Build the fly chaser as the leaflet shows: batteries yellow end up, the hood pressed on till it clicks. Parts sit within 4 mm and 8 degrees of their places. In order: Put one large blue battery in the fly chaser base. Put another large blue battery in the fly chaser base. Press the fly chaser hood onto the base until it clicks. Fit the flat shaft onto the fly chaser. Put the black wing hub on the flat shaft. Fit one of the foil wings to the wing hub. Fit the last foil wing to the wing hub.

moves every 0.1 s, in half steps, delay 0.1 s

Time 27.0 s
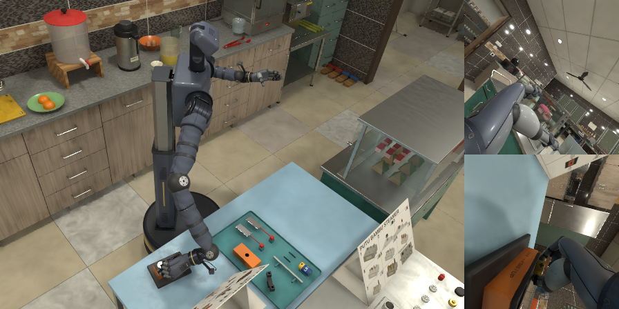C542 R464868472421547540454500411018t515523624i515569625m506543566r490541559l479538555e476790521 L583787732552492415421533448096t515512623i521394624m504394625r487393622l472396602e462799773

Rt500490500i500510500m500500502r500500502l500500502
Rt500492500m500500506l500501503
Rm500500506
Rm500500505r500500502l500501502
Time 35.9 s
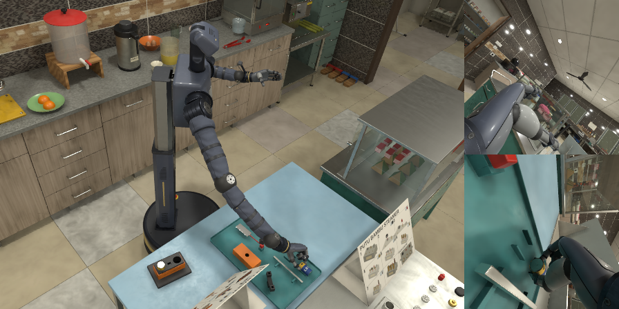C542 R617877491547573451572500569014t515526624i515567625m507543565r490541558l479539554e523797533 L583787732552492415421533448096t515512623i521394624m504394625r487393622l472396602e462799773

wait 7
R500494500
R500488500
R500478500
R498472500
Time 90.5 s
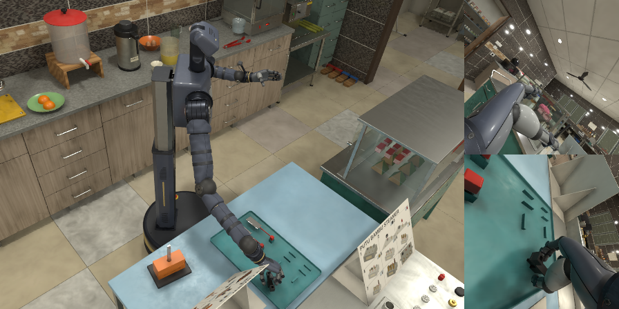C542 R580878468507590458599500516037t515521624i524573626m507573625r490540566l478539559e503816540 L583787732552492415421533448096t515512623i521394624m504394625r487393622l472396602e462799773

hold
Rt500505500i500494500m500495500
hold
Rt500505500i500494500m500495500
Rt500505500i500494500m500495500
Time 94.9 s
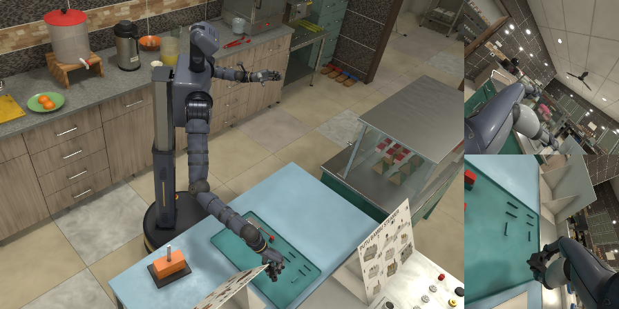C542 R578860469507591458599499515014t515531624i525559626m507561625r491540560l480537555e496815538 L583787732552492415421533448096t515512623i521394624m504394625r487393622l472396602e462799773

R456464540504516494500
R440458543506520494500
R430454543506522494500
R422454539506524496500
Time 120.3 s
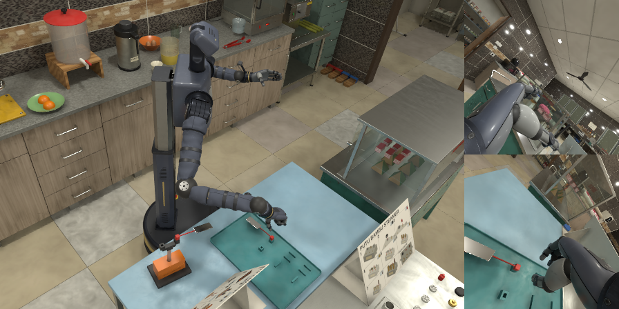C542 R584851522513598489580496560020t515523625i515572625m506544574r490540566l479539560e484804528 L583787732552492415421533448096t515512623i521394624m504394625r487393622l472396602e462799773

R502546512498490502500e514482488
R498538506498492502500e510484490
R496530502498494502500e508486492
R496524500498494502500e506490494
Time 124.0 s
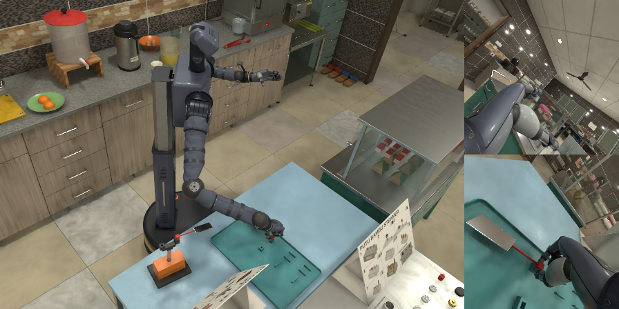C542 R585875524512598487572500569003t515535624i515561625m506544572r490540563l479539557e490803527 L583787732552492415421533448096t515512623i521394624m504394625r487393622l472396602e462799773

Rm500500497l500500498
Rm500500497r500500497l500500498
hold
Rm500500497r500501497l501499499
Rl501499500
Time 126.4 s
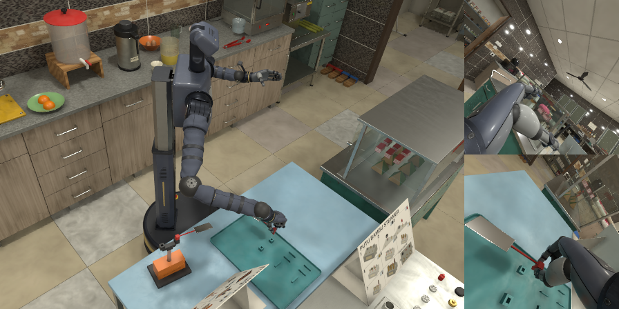C542 R585859525512598487572500570002t515535624i516561625m507544566r490540558l479538554e488794522 L583787732552492415421533448096t515512623i521394624m504394625r487393622l472396602e462799773

Re500496498
hold
hold
R496488490496496504500
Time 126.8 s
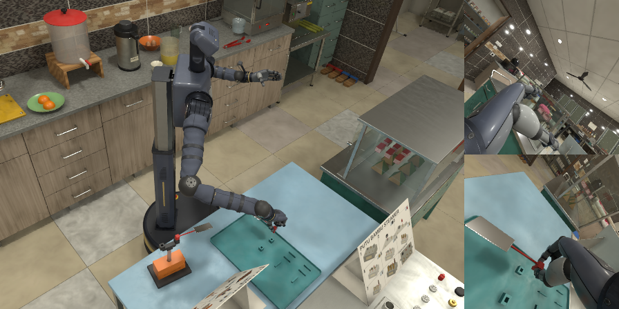C542 R585858525512598487572500570002t515535624i516561625m507544566r490540558l479538554e487793521 L583787732552492415421533448096t515512623i521394624m504394625r487393622l472396602e462799773

R492476478494490510500
R488464468492484516500
R484460462490478520500
R480454456490476522500
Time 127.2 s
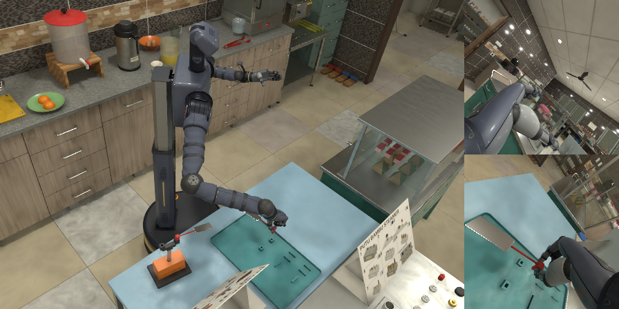C542 R582852519505598483565510576002t515535624i516561625m507544566r490540558l479538554e490788519 L583787732552492415421533448096t515512623i521394624m504394625r487393622l472396602e462799773

R476450452490474522500
R468448450490474524500
R462448450492474526500
R454448448494474526500
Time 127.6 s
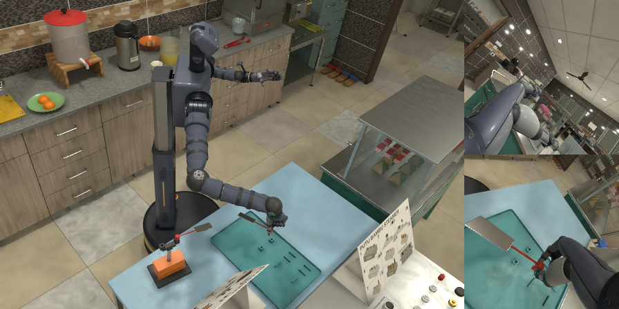C542 R576841509493597475546525585002t515535624i516561625m507544566r490540558l479538554e496779516 L583787732552492415421533448096t515512623i521394624m504394625r487393622l472396602e462799773

R448450446496474526500
R440454445498474526500
R432456445498474524500
R422462447500474524500
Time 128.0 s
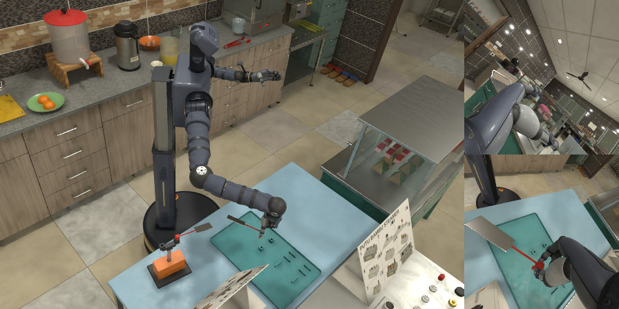C542 R564831497481593470523534591002t515535624i516561625m507544566r490540558l479538554e499773515 L583787732552492415421533448096t515512623i521394624m504394625r487393622l472396602e462799773

R416466449504474522500
R410470453506474520500
R406474457508474518500
R406478463510476516500
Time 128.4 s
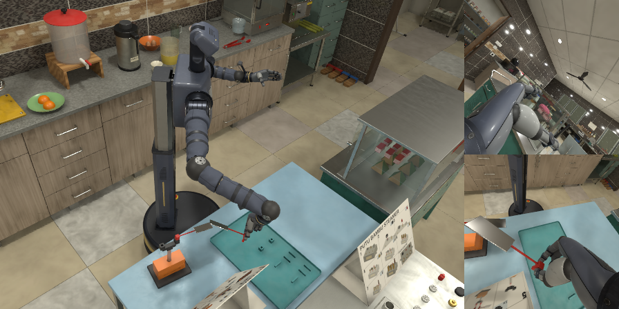C542 R545823486473591468499533594002t515535624i516561625m507544566r490540558l479538554e495760513 L583787732552492415421533449096t515512623i521394624m504394625r487393622l472396602e462799773

R402480465512478512500
R398486467512480508500
R396490469514480506500
R394494475516478504500
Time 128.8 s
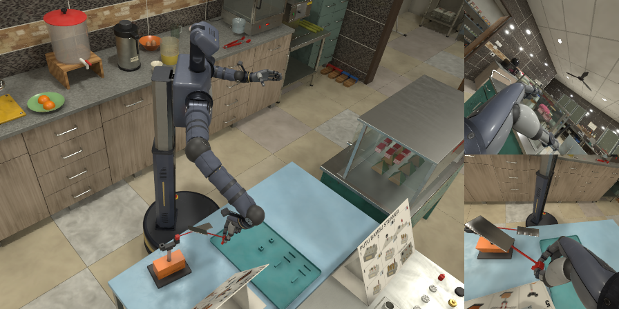C542 R524820478471591471481525595002t515535624i516561625m507544566r490540558l479538554e494739514 L583787732552491415421533448096t515512623i521394624m504394625r487393622l472396602e462799773

R392498479518478500500
R392500481520480496500
R392500485520480494500
R392502489520480492500
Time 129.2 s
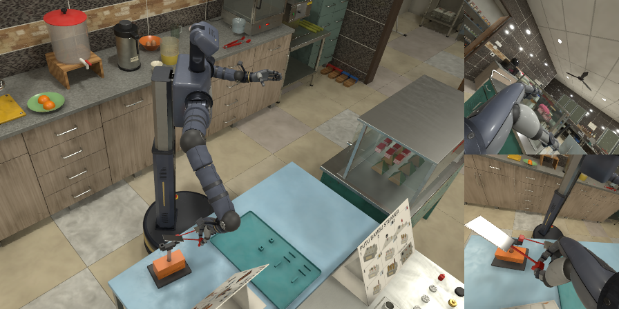C542 R501819474477595479466512593002t515535624i516561625m507544566r490540558l479538554e489731516 L583787732552492415421533448096t515512623i521394624m504394625r487393622l472396602e462799773

R394504491522480488500
R400504495522482486500
R406504499522484484500
R420502503520486486500
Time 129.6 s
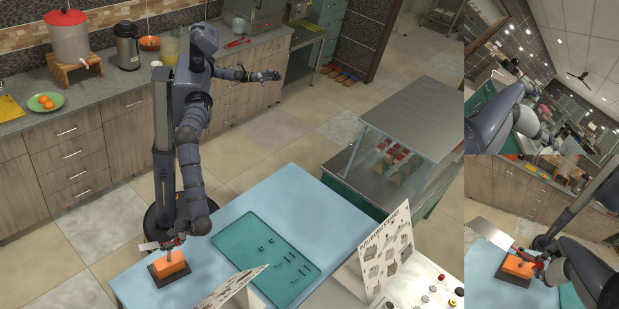C542 R477821473490599494453500588002t515535624i516561625m507544566r490540558l479538554e482729517 L583787732552492415421533449096t515512623i521394624m504394625r487393622l472396602e462799773

R436502507516488488500
R454500508512492490500
R468500506508496492500
R484500502
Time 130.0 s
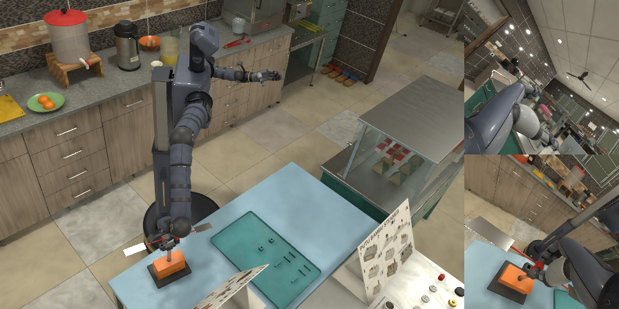C542 R466821475498600503448496585002t515535624i516561625m507544566r490540558l479538554e480729517 L583787732552492415421533448096t515512623i521394624m504394625r487393622l472396602e462799773

R496500500500498500500
hold
hold
hold
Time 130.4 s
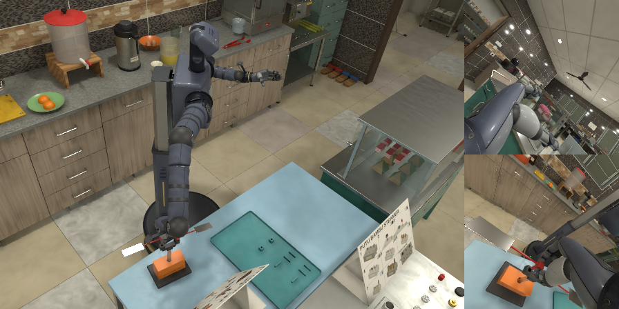C542 R465821475499600504447496584002t515535624i516561625m507544566r490540558l479538554e479730517 L583787732552492415421533448096t515512623i521394624m504394625r487393622l472396602e462799773

R500502500
R500506500
R500510498502502502500
R500510498
R502512500
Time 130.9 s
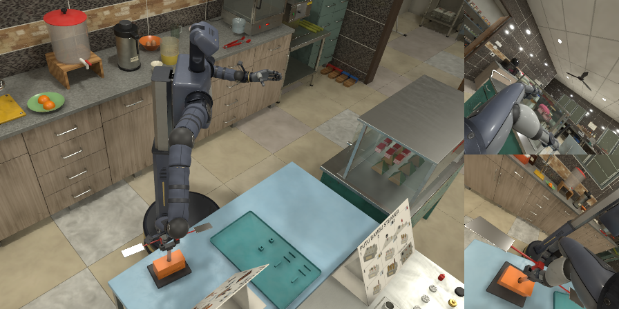C542 R465822475498600505447495585002t515535624i516561625m507544566r490540558l479538554e480732516 L583787732552492415421533448096t515512623i521394624m504394625r487393622l472396602e462799773

R500512500
R498510500
R498510500
R500510500
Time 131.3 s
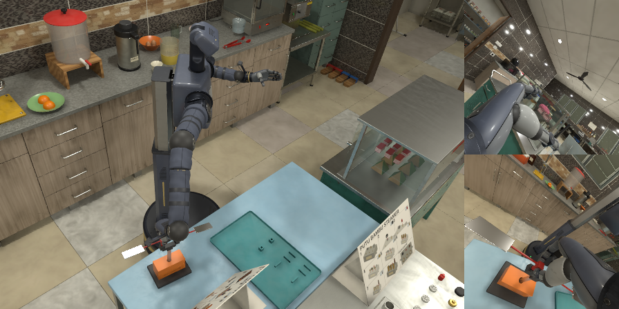C542 R465824474498600505447495585002t515535624i516561625m507544566r490540558l479538554e480733516 L583787732552492415421533448096t515512623i521394624m504394625r487393622l472396602e462799773

R500510498
R496510498504500496500
R494510498506500492500
R492510496506500488500
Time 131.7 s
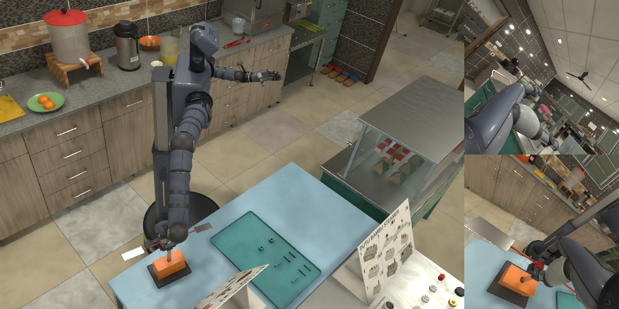C542 R465827474499600507447494585002t515535624i516561625m507544566r490540558l479538554e480736515 L583787732552492415421533448096t515512623i521394624m504394625r487393622l472396602e462799773

R492508496506500488500
R494508496508500490500
R494506496506500492500
R498504498502500494500
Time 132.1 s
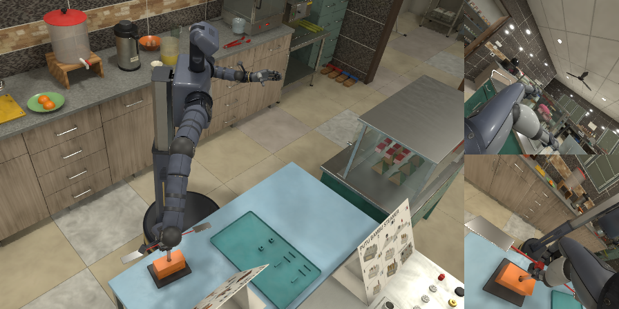C542 R464829474507599511447494585002t515535624i516561625m507544566r490540558l479538554e480740514 L583787732552492415421533448096t515512623i521394624m504394625r487393622l472396602e462799773

hold
R500500502500500500500
hold
R500500500
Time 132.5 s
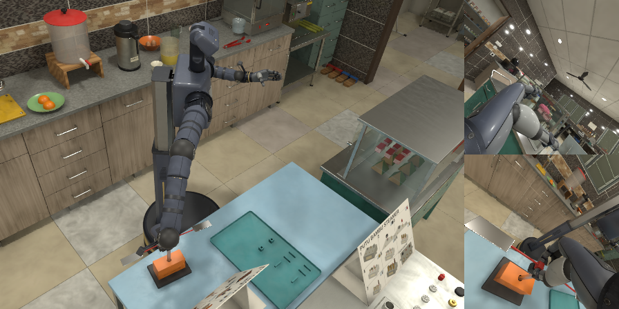C542 R464829473509599512447495585002t515535624i516561625m507544566r490540558l479538554e480742514 L583787732552492415421533448096t515512623i521394624m504394625r487393622l472396602e462799773

hold
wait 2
R500498500t501509497i501492497
Rt500503499i500497499
R500498500t500499500i500501500
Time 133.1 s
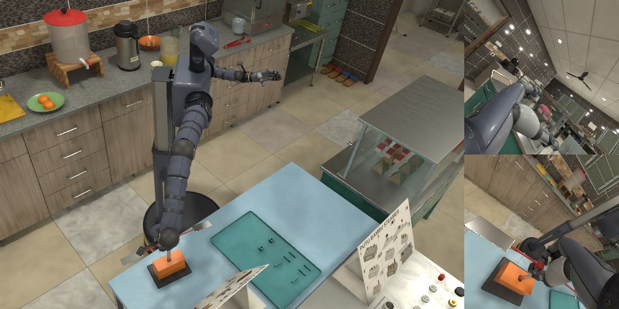C542 R464829473509599512447495585002t515535624i516562625m507544566r490540558l479538554e480742514 L583787732552492415421533448096t515512623i521394624m504394625r487393622l472396602e462799773

R500498500t500498500i500502500
Rt500497500i500503500
Rt500496500i500504500
Rt500490500i500508500m500500502r500500502l500500503
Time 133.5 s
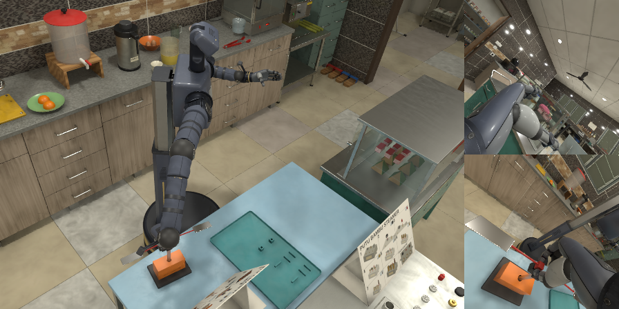C542 R464829473509599512447495585006t515533624i516564625m507544566r490540558l479538554e480741514 L583787732552492415421533448096t515512623i521394624m504394625r487393622l472396602e462799773

Rt500491500i499506500m500501504r500500506
Rm500500506
Rt500497500m500500505r500500504l500500502
R500498500t500496500i500503500m500500502
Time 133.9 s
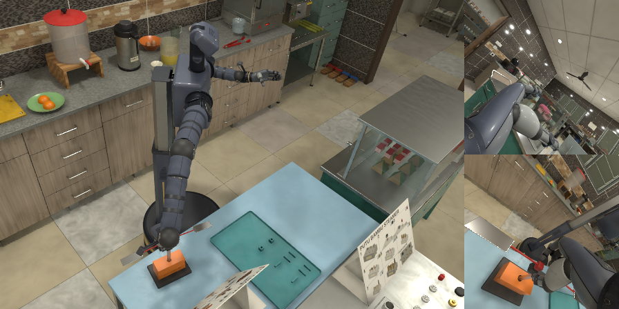C542 R464829473509599512447495585019t515524624i515571625m507544570r490540563l479538556e480741514 L583787732552492415421533448096t515512623i521394624m504394625r487393622l472396602e462799773

R498488498t500488500i500511500m499500502r500500502l500500502
R498476500t500482500i500517500r500500502
R500462506504500502500m500499502
R506450516506500506500l500501501
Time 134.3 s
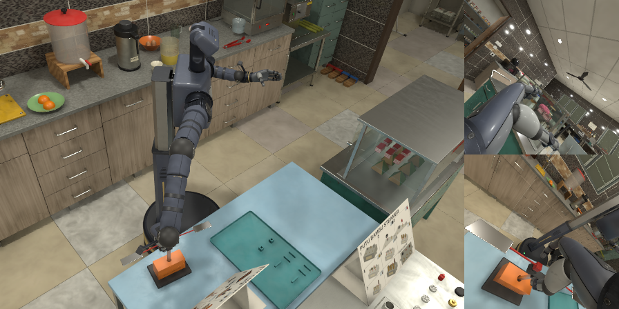C542 R463825473509599512447494585041t515509624i515585625m506544573r490540566l478538559e479738515 L583787732552492415421533448096t515512623i521394624m504394625r487393622l472396602e462799773

R510442532508500508500e486446516
R514438548508500508500e484430524
R515438562506500506500e482418534
R513440568502500502500
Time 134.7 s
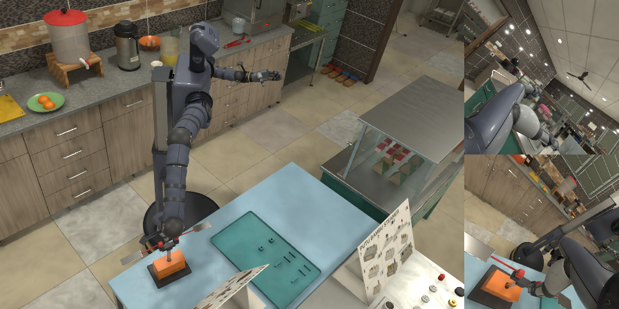C542 R465814480504598517447488584047t515504624i515589625m506543574r490540566l478539559e477728518 L583787732552492415421533448096t515512623i521394624m504394625r487393622l472396602e462799773

R511448566498500496500
R508458556494500492500
R502472540494502490500
R500482526494502492500
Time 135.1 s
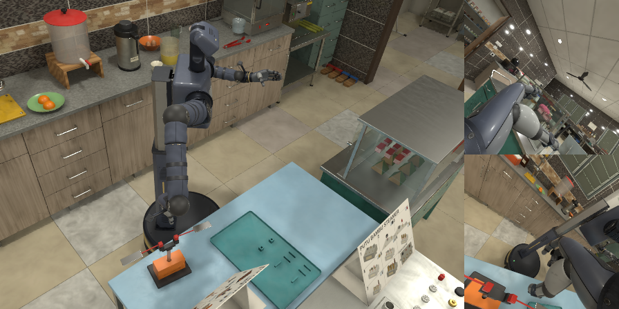C542 R468803493505599515447490584047t515504624i515589625m506543574r490540566l478539560e473711527 L583787732552491415421533448096t515512623i521394624m504394625r487393622l472396602e462799773

R500492512
R502498504500500498500
hold
hold
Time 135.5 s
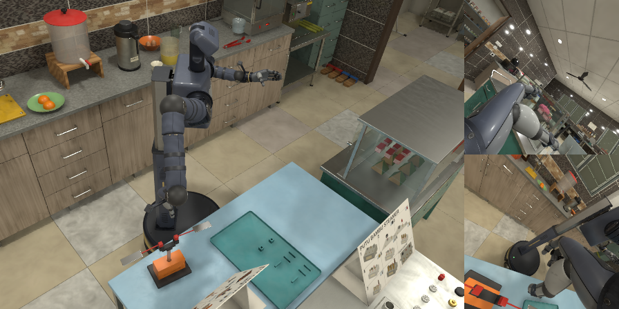C542 R468801497509599512447494585047t515504624i515589625m506543574r490540566l478539560e470706531 L583787732552491415421533448096t515512623i521394624m504394625r487393622l472396602e462799773

hold
hold
hold
hold
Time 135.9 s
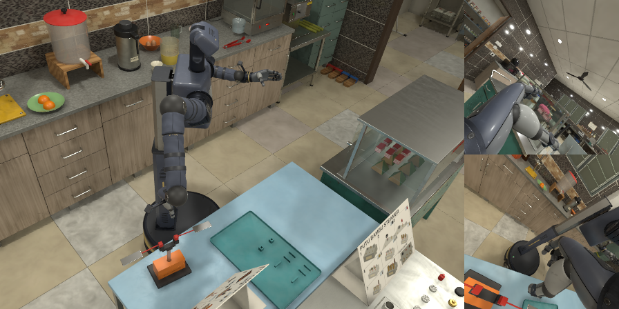C542 R468801497509599512447494585047t515504624i515589625m506543574r490540566l478539560e470706531 L583787732552492415421533448096t515512623i521394624m504394625r487393622l472396602e462799773

hold
hold
hold
hold
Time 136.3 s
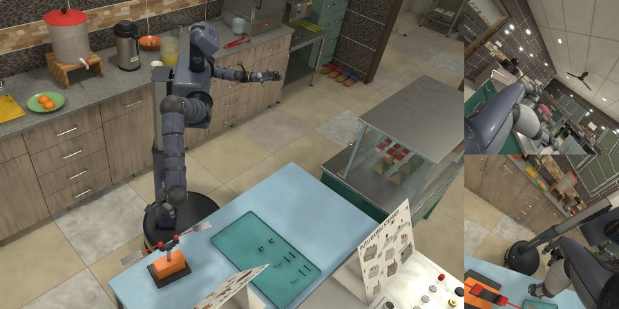C542 R468801497509599512447494585047t515504624i515589625m506543574r490540566l478539560e470706531 L583787732552492415421533448096t515512623i521394624m504394625r487393622l472396602e462799773

hold
hold
hold
hold
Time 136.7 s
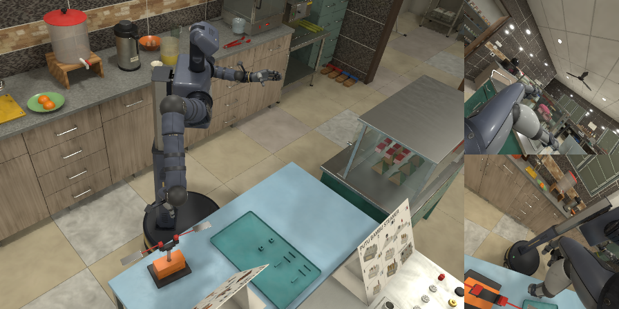C542 R468801497509599512447494585047t515504624i515589625m506543574r490540566l478539560e470706531 L583787732552492415421533448096t515512623i521394624m504394625r487393622l472396602e462799773

done
